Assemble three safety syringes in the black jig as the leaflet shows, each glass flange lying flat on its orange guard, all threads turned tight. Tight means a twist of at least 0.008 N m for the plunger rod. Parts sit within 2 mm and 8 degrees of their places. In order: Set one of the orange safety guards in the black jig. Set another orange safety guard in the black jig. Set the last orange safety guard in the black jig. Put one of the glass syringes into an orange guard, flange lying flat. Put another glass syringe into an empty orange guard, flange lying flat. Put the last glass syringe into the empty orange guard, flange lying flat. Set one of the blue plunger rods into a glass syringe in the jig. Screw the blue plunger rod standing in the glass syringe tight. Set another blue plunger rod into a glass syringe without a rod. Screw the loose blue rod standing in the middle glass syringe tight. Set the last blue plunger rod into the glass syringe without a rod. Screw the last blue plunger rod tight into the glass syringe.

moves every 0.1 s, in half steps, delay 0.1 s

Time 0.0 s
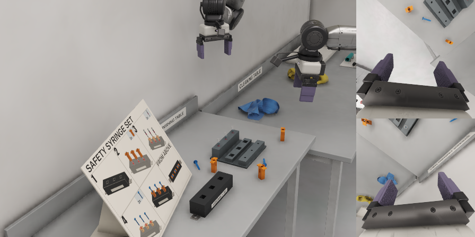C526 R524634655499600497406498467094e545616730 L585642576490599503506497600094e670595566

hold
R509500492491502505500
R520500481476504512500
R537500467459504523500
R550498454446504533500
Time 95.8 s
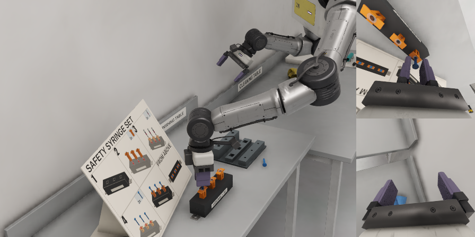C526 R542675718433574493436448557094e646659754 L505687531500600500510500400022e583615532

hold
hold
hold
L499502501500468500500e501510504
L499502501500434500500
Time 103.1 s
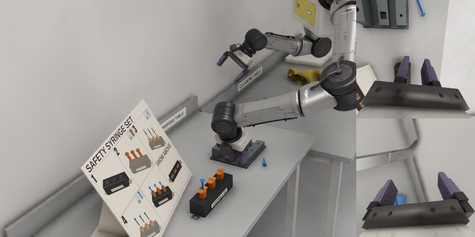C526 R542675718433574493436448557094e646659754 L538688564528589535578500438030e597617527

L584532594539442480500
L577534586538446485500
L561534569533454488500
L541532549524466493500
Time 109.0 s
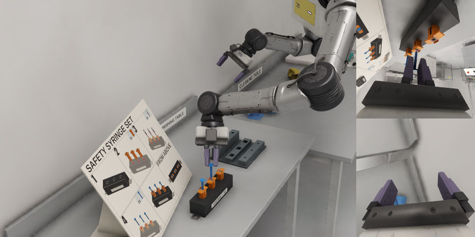C526 R542675718433574493436448557094e646659754 L513684545491582444599500485013e584619533

L501516501
L501514501
L500510500
hold
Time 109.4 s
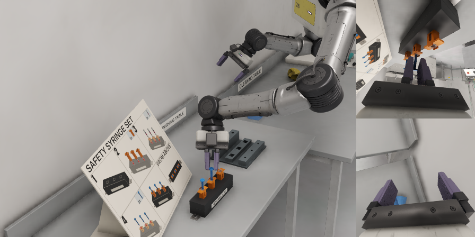C526 R542675718433574493436448557094e646659754 L513687545491582444599500485013e584621534

hold
L500500500
hold
L500500500500500500510
L500500500500500500509
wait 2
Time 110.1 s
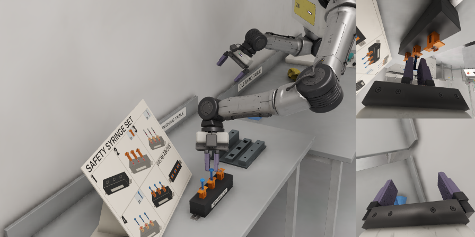C526 R542675718433574493436448557094e646659754 L513688545491583444599500485016e584621534

hold
hold
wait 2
L499498499513492499500
L497496494530480496500
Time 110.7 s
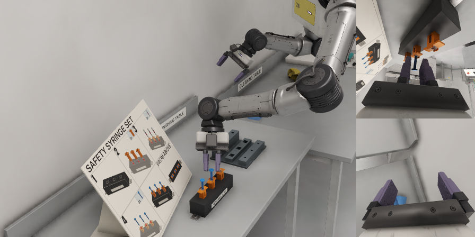C526 R542675718433574493436448557094e646659754 L513688545491583444599500485022e584621534

L496494490548466498500
L499496490561454503500
L500498492562442510500
L502500493555430514500
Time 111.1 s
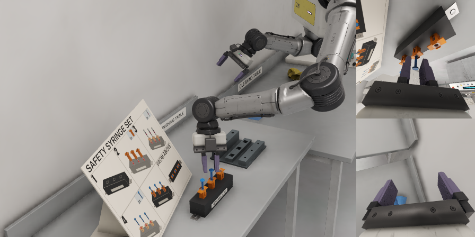C526 R542675718433574493436448557094e646659754 L512687543502596473600500508022e586619532

L502500496534424512500
L501500499513422505500
L499502501503432500500
L499502501500448500500
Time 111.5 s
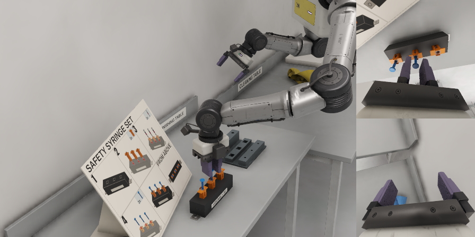C526 R542675718433574493436448557094e646659754 L512687542500600500580500560022e591620531

L501500499497466500500e504512504
L501500499497482500488
L500500503500492500500
L499500501500496500500
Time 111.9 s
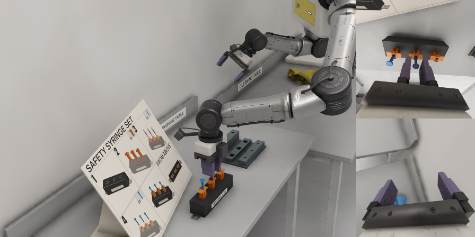C526 R542675718434574493436448557094e645659754 L512687542500600500560500580022e591622531

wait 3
L500500500500500500496
hold
hold
L500500500500534500500
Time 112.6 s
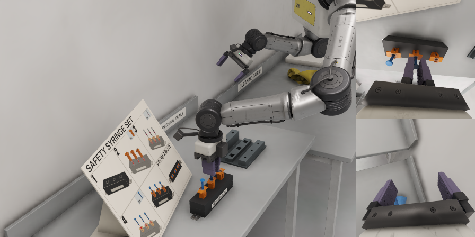C526 R542675718433574493436448557094e645659754 L512687542500600500559500581013e591622532

L500502500500570500500
L500502500500590500500
L500502500500600500500
L500502500500606500500
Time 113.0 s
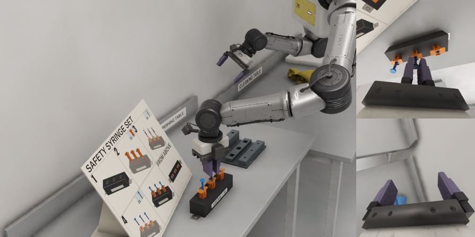C526 R542675718433574493436448557094e645659754 L512687542500600500591500541013e591620531

L501502499500608500500
L500502500501608499500
L500502500501606499500
L501502501500606500500
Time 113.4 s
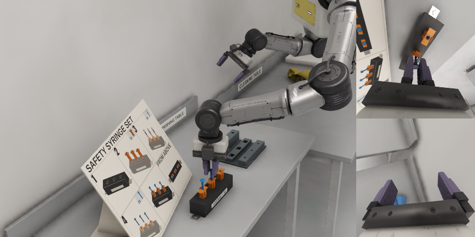C526 R542675718433574493436448557094e645659754 L512687542500600500593500462013e590618530

L501502501500608500500
L500502500500608500500
L500502500500606500500
L500502500500594500500
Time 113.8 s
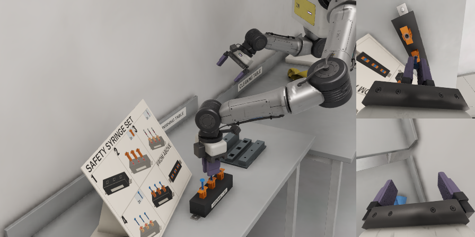C526 R542675718433574493436448557094e645659754 L512687542500600500537500407013e589615529

L500500500500576500510
L500500500500546500506
L500500500500520500500
hold
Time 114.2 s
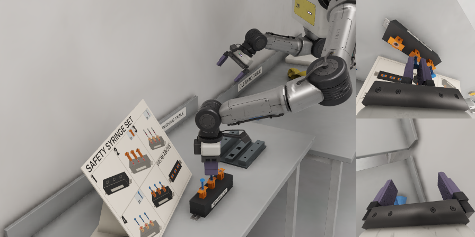C526 R542675718433574493436448557094e645659754 L512687542500600500491500400013e588614528

hold
hold
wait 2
L500502500500466500500
L500502500500432500500
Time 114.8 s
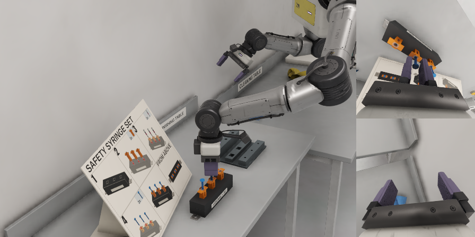C526 R542675718433574493436448557094e645659754 L512687542500600500490500400019e588614528

L501500501500410500500
L500498500500398500500
L500500500500394500500
L500500500500392500500
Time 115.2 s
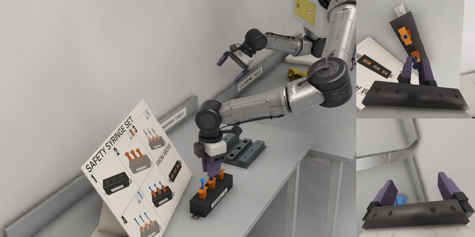C526 R542675718433574493436448557094e645659754 L512687542500600500550500413019e589615529

L500500500500392500500
L500500500500394500500e506516506
L500500500500394500500
L501502501500392500500
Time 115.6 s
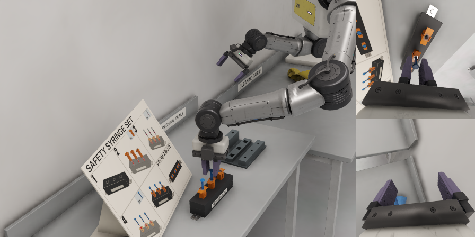C526 R542675718433574493436448557094e645659754 L512687542500600500597500476019e590618530

L500500500500394500500
L500500500500394500500
L500500500500392500500
L500500500500392500500
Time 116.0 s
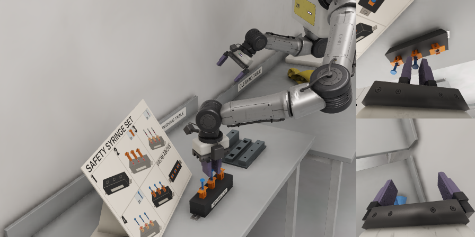C526 R542675718433574493436448557094e645659754 L512687542500600500585500553019e591620531

L500500500500392500500
L500500500500394500500
L500500500500394500500e507520510
L500500500500394500500
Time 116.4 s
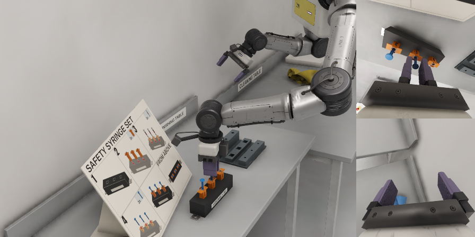C526 R542675718433574493436448557094e645659754 L512687542500600500521500598019e592623532

L500500500499392499500
L499500501500392500500
L500500500500392500500
L500500500500394500500
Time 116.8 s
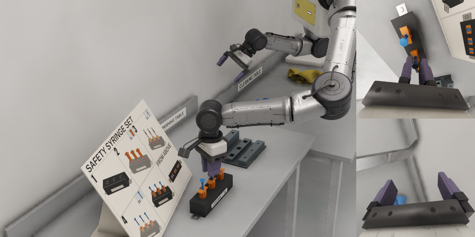C526 R542675718433574493436448557094e645659754 L512687542500600500444500583019e593627534

L500500500500394500500
L500502500500394500500e504526518
L500500500500392500500
L501502501500394500500
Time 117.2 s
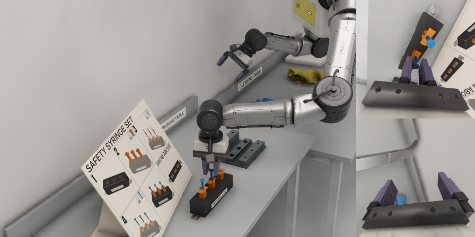C526 R542675718433574493436448557094e645659754 L512687542499600500402499518019e594632537

L500500500500408500500
L500500500500424500491
L500500500500452500500
L500500500499480499500
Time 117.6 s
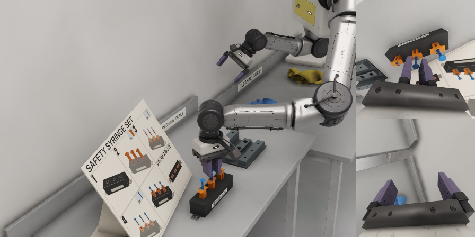C526 R542675718433574493436448557094e646659754 L512687542499600500413500451019e594636541

hold
L500500500500500500500
L500500500
L500500500500500500496
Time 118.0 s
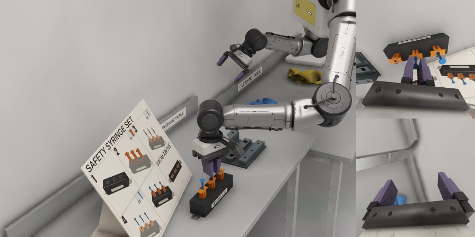C526 R542675718433574493436448557094e646659754 L512687542500600500418500443013e594637541

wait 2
L500500500500534500500
L500500500500570500500
L500500500500590500500
L500500500500600500500
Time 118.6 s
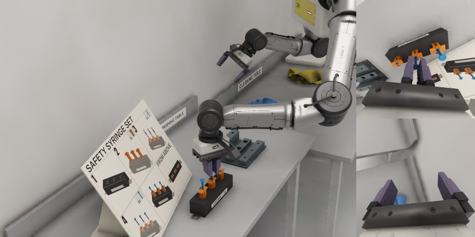C526 R542675718433574493436448557094e646659754 L512687542500600500406500465013e594635540

L500500500500606500500
L499500501501608499500
L500500500501608499500
L499500499501606501500e499486490
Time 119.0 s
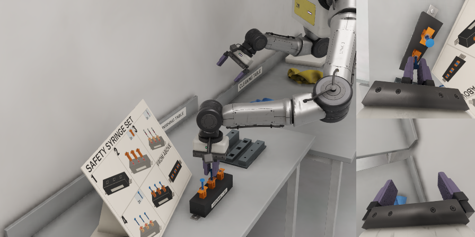C526 R542675718433574493436448557094e645659754 L512687542500600500409500541013e593630536

L500500500501606501500
L500500500500606500500
L500500500500608500500
L500500500500608500500
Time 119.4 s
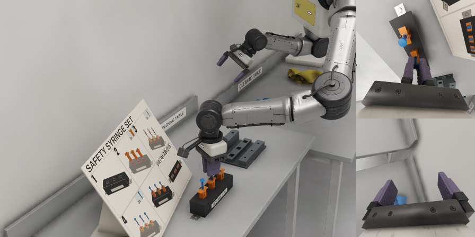C526 R542675718433574493436448557094e645659754 L512687542500600500465500594013e592626534

L500500500500606500500
L500500500500606500500
L500500500500608500500
L500500500500608500500
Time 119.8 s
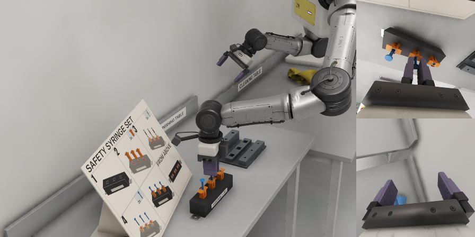C526 R542675718433574493436448557094e645659754 L512687542500600500543500590013e591622532

L500500500500608500500
L500500500500606500500
L500500500500606500500
L500500500501606499500
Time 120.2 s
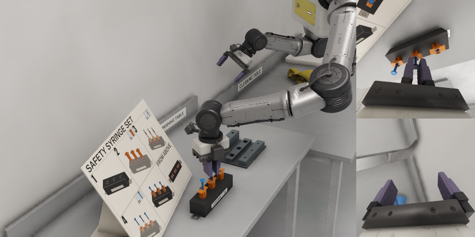C526 R542675718433574493436448557094e645659754 L512687542500600500595500532013e590619530

L500500500501608499500
L500500500500608500500
L500500500500606500500
L500500500500606500500
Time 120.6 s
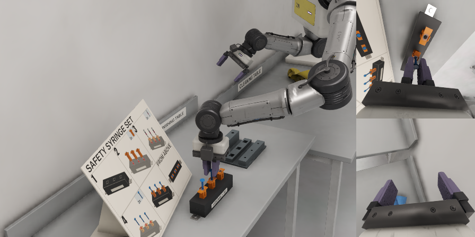C526 R542675718433574493436448557094e645659754 L512687542500600500589500454013e589616529

L500500500500608500500
L500500500500606500500
L500500500500594500500
L500500500500576500510
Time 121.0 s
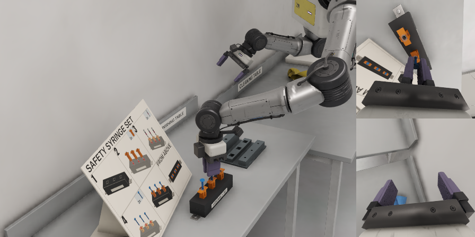C526 R542675718433574493436448557094e645659754 L512687542500600500529500404013e588614528

L499500501500546500506
L499500501500520500500
L500500500
hold
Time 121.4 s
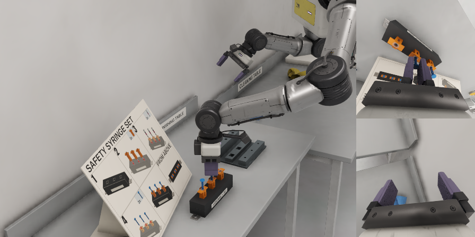C526 R542675718433574493436448557094e645659754 L512687542500600500491500400015e588613528

hold
hold
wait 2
L500500500500466500500
L500500500500432500500
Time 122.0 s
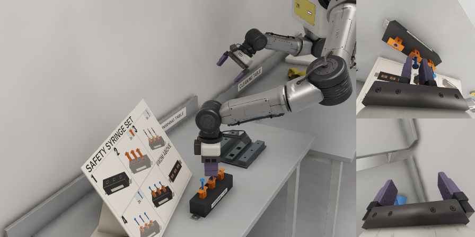C526 R542675718433574493436448557094e645659754 L512687542500600500491500400019e588613528

L500500500500410500500
L500500500500398500500e506516506
L499500501500392500500
L500502500500392500500
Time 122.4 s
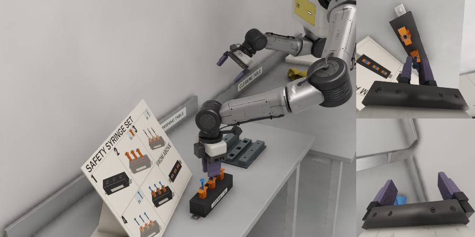C526 R542675718433574493436448557094e645659754 L512687542500600500551500414019e589615529

L499500499500394500500
L500500500500394500500
L500500500500392500500
L501500501500392500500
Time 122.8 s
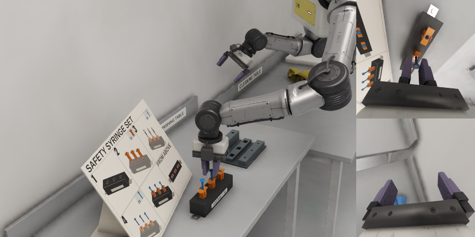C526 R542675718433574493436448557094e646659754 L512687542500600500597500477019e590618530

L500500500500394500500
L500500500500394500500
L500500500500392500500
L500500500499392501500
